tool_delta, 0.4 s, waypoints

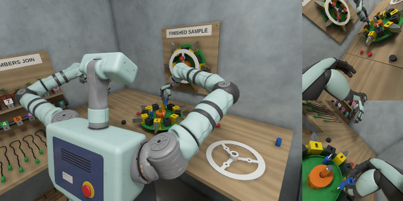R 45 383 841, -4 100 -1, -73 -2 68, 10, tips 13 28 104, 21 51 105, 5 49 105. L -345 344 937, 0 100 -1, -90 0 -43, 49, tips 13 -9 104, 20 -70 105, 5 -70 105. Base. Camera 1363, -4 41 91, 99 11 0

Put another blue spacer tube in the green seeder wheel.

R499499510500500500490t501513496i498492497m500495498 L500500500500500500499t500500501m500500500 B500500500
